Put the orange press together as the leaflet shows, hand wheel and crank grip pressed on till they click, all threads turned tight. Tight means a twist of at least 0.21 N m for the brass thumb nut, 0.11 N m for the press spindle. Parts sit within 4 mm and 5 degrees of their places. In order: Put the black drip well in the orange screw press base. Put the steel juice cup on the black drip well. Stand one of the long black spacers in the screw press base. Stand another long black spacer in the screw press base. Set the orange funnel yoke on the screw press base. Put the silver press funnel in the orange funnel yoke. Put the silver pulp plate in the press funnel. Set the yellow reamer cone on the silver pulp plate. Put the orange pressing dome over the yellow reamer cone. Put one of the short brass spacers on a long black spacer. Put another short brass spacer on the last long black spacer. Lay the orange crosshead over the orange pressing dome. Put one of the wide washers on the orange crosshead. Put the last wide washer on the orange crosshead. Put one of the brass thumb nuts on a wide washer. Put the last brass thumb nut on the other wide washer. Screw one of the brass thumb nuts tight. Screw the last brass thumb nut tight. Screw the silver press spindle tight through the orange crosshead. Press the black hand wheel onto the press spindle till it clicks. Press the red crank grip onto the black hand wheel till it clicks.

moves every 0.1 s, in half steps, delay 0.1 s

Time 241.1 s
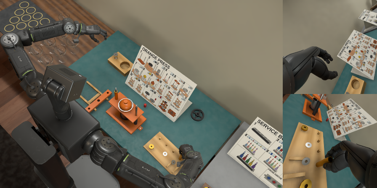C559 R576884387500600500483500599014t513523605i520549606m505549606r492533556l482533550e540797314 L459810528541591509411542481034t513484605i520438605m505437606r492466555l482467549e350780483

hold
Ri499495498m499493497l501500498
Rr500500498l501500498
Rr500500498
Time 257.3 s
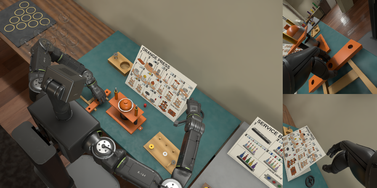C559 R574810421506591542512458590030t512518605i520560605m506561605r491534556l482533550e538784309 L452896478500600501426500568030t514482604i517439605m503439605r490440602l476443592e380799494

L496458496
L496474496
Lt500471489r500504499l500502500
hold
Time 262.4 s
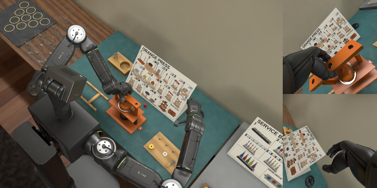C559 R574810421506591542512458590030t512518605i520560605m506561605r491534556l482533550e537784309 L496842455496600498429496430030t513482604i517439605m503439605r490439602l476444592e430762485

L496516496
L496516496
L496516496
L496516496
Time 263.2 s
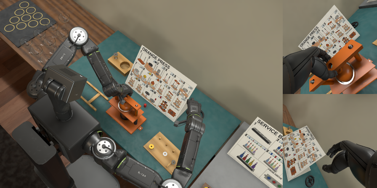C559 R574810421506591542512458590030t512518605i520560605m506561605r491534556l482533550e537784309 L496847455496600498429496430030t513482604i517439605m503439605r490439602l476444592e432766485

L496514496
hold
hold
hold
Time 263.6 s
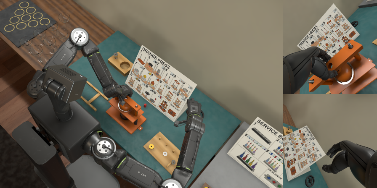C559 R574810421506591542512458590030t512518605i520560605m506561605r491534556l482533550e537784309 L496849455496600499429496430030t513482604i517439606m503439605r490439602l476444592e432767485

Lt501476493i500513497m500507498r500504499l499500500
Lt500491498i500505499m500503499r500501500
Lt500501500i500499500m500499500r500499500l500499500
Lt500501500i500499500m500499500l500498500
Lt500501500i500498500m500498500r500498500l500497500
Lt500502500i500498500m500498500r500497500l500496500
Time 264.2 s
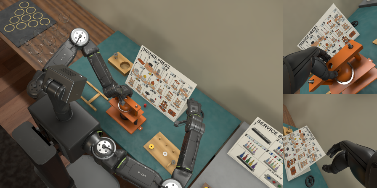C559 R574810421506591542512458590030t512518605i520560605m506561605r491534556l482533550e537784309 L496849455496600499429497430034t513484605i517437606m503438606r489438602l477444592e432767485

Lt500505500i500495500m500495500r500495500l499493500
Lt500508500i500493500m500492500r500492500l500486500
Lt499506500i500495500m500495500r500495500l501489500
Ll501493500
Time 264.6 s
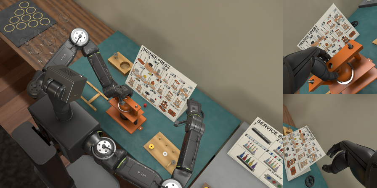C559 R574810421506591542512458590030t512518605i520560605m506561605r491534556l482533550e537784309 L496849455497600498429496430044t513489605i517432606m503432606r489433602l476435592e432767485

Lt499500500
hold
Lt500499500
L494502497
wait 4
Rt500497500i499505501m499496498
Rt500489501i498514502m499486489
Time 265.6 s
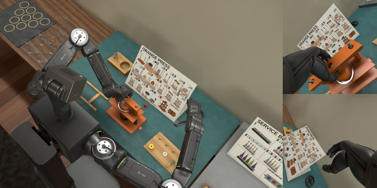C559 R574810421506591542512458590030t512518605i520560605m506561605r491534556l482533550e537784309 L496849455497600498429496430048t512491605i518430606m503430606r489430602l477428592e432767485

Rt500479500i496523500m499479475
Rt500476498i495522497m500481463
Rt501482498i495514497m501490473
Rt500490498m501499485
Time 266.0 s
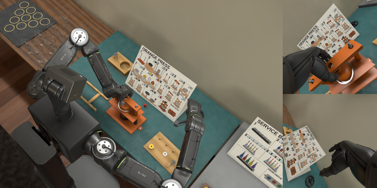C559 R574810421506591542512458590049t512499605i516582606m504539580r491534556l482533550e537784309 L496849455497600498429496430048t512491605i518430606m503430606r489430602l477428592e432767485

Ri498502499m500500494
hold
R494502499t500503501i500498501m500499498 L496498496e502502500
R489518493498498500500t500508501i500495500 L496484496e500494498
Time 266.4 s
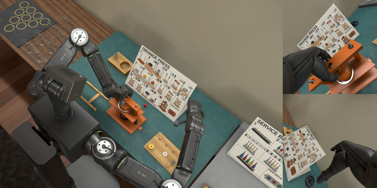C559 R574810421506591542512458590060t512489603i513586605m505537563r491534556l482533550e537784309 L496849455497600498429496430048t512491605i518430606m503430606r489430602l477428592e432767485

R485542485494494501500t500511497i500490493 L496464500e490480501
R478572474490488501500t500511493i500488489 L491446513502504498500e469470509
R471600464486484501500t500511487i500489487 L487434533505510494500e447466517
R466620457482480502500t500511489i500490492 L477430564509516489500e414470529
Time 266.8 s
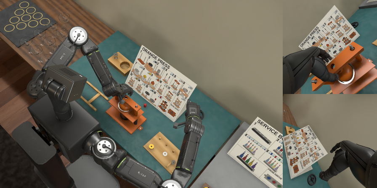C559 R573814419505591540510459591042t513501601i513574599m505537563r491534556l482533550e537784308 L496845455497600499429497430048t512491605i518430606m503430606r489430602l477428592e431764485

R462630455480478502500t500511493i500496497 L472430591513524485500e387478538
R462634453480478500500t500503497i500497499 L472430613514528481500e371486537
R460638453480478500500t500503499i500497500 L472430621516532479500
R462638451480478500500i500497499m500500499l501500500 L460436624514534477500
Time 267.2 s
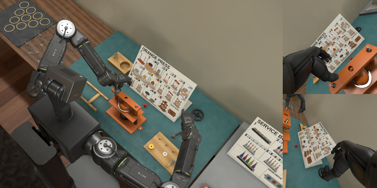C559 R568833413500595532500468595026t513513591i513566592m505537563r491534556l482533550e536786306 L493834467504600504422505438048t512491605i517430606m503430606r489430602l477428592e415758490

R462640451480478500500t500501500i500498500 L444442619514534475500
R460638451480478498500t500501500i500498500 L426450617512534475500e331560515
R460638451482478498500t501504499i501495499m500500498r500500498l500500499 L412454616512532473500e331574500
R460638451482478496500t501500500i500499500m500500501r501500500l500499500 L406458617512530475500e346578487
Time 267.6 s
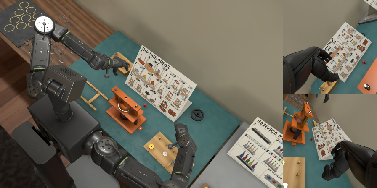C559 R563854405498598522489478597023t513514590i513563591m505537562r491534556l482533550e536789307 L487824486517598509413520454048t512491605i517430606m503430606r489430602l477428592e388760493

R460638451482476496500t501500500i500502500m500500501l500500501 L404460619510528477500e374574477
R462636453482478496500r500500501l500500501 L406462619508526479500e401558472
R466630455482480496500 L410460618506522481500
R473612466486484497500 L414460616506518481500
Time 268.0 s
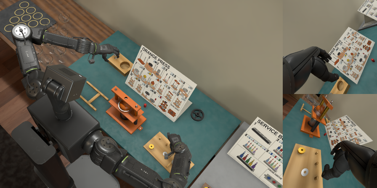C559 R557875398497599512477487597022t514515590i514563591m505537562r492534556l482533550e538794310 L474818504530595509410532469048t512491605i517430606m503430606r489430602l477428592e361773489

R482590475490490497500 L421460609507516483500
R489560485 L432466592505512488500
L446472573505510490500
R496514494 L466482543
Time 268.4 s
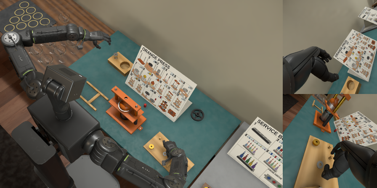C559 R554890394498600506470494595022t514515590i514564591m505537562r492534556l482533550e539800314 L463812521539592509411540478048t512491605i517430606m503430606r489430602l477428592e351779483

hold
hold
hold
L496500494
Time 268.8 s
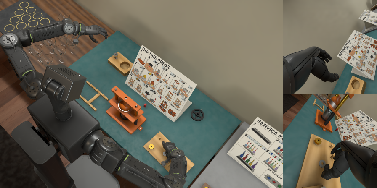C559 R554892393498600506470494595022t514515590i514564591m505537562r492534556l482533550e539800315 L459810527542590509412543481048t512491605i517430606m503430606r489430602l477428592e349780482

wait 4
L497500494
R500502496 L499500494
hold
hold
hold
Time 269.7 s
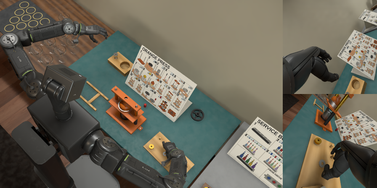C559 R554892393498600506470494595022t514515590i514564591m505537562r492534556l482533550e539800315 L459810527542590509412543481048t512491605i517430606m503430606r489430602l477428592e350780483

R498514498
R498526498
R498540498
R498546496e510540547
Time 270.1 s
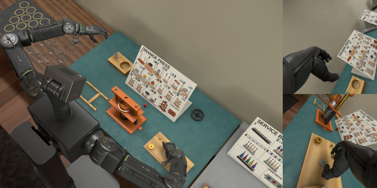C559 R554894394498600506470494595022t514515590i514564591m505537562r492534556l482533550e539801315 L459810527542590509412543481048t512491605i517430606m503430606r489430602l477428592e350780483

R498544496e510540549
R498540496
R498528496
hold
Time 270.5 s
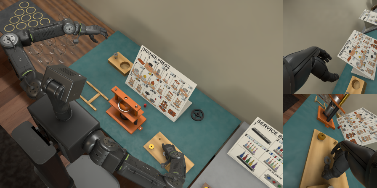C559 R554900393498600506470494595022t514515590i514564591m505537562r492534556l482533550e539805318 L459810527542590509412543481048t512491605i517430606m503430606r489430602l477428592e350780483

R498508496500500500500
hold
hold
hold
hold
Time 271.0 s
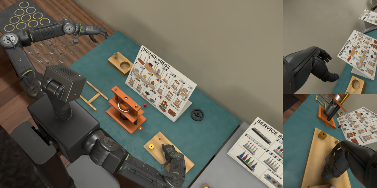C559 R554902393498600505470494595022t514515590i514564591m505537562r492534556l482533550e539806319 L459810527542590509412543481048t512491605i517430606m503430606r489430602l477428592e350780483

hold
R496504498
R496506498
R498508498
R498508496
hold
Rt499500501
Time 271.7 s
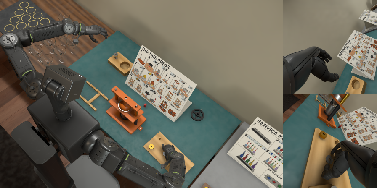C559 R554902393498600505470494595022t514515590i514564591m505537562r492534556l482533550e539807319 L459810527542590509412543481048t512491605i517430606m503430606r489430602l477428592e350780483

hold
R498506498
hold
Rt500499502
hold
Rt500501501i500497500
Rt500504501i500495501
R498506498i500495500
R498504498i500495500
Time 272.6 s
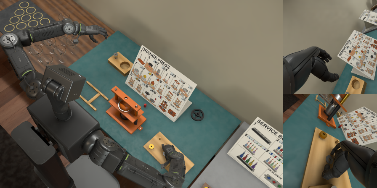C559 R554902393498600505470495595021t514516590i514561591m505537562r492534556l482533550e539807319 L459810527542590509412543481048t512491605i517430606m503430606r489430602l477428592e350780483

Rt501504501i501495500
Ri501495500
Rt501504500i501495500
Rt500504500i500495500
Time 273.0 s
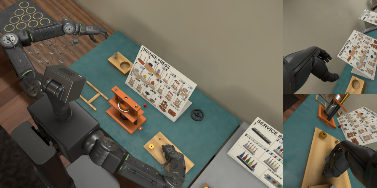C559 R554902393498600505470495595014t514519590i515555592m505537562r492534556l482533550e539807319 L459810527542590509412543481048t512491605i517430606m503430606r489430602l477428592e350780483

Rt500502500i500499500
Ri500497498m500500499r500500499l500500499
Rt500505498i501494496m500500497r500500497l500500498
Rt500506498i502491495l501500498
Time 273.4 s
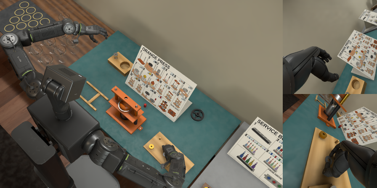C559 R554902393498600505470494595012t514521590i515554592m505537562r492534556l482533550e539807319 L459810527542590509412543481048t512491605i517430606m503430606r489430602l477428592e350780483

Rm500500497l501501498
R496506496m500500497r500500498l501501498
Rr500500498
Rm500500497r500500498l500500498
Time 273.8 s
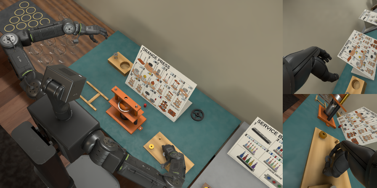C559 R554902393498600505470494595011t515522590i515555592m505537558r492534552l482534547e539807319 L459810527542590509412543481048t512491605i517430606m503430606r489430602l477428592e350780483

hold
Rm500500498r500500498l500500498
Rm500500498r500500498 L497500494
hold
Rm500501498r500501498l500501498
R498498498t500506498i502489495
R496494498t500507497i502488494
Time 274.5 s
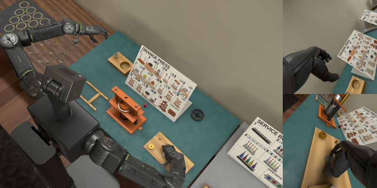C559 R554902393498600505470494595012t515522590i515555592m505537553r492534548l482534544e539807319 L459810527542590509412543481048t512491605i517430606m503430606r489430602l477428592e350780483

R496490498r500501499
R496484496
R496480496t499510496i501488494
R498476496r499501499
